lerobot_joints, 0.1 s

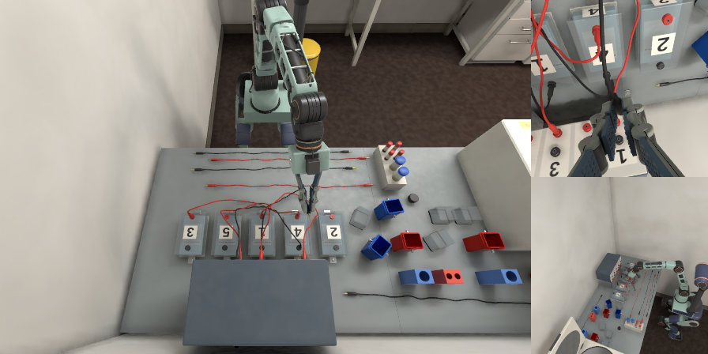R joints -6 15 8 82 -7 48 9, 655 127 227, 56 8 -82, -13 99 1, 10. Torso joints 136. Base. Camera 887 5 889, -44 0 -90, 0 100 0
{"j1.pos": -6.5, "j2.pos": 15.4, "j3.pos": 7.9, "j4.pos": 82.4, "j5.pos": -7.1, "j6.pos": 48.1, "j7.pos": 9.3, "grip.pos": 7, "t1.pos": 136.4, "forward.pos": 0.0, "left.pos": 0.0, "turn_left.pos": 0.0}

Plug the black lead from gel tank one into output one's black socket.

{"j1.pos": -8.3, "j2.pos": 24.1, "j3.pos": 5.6, "j4.pos": 70.9, "j5.pos": -10.6, "j6.pos": 50.9, "j7.pos": 14.8, "grip.pos": 0, "t1.pos": 136.4, "forward.pos": 0.0, "left.pos": 0.0, "turn_left.pos": 0.0}
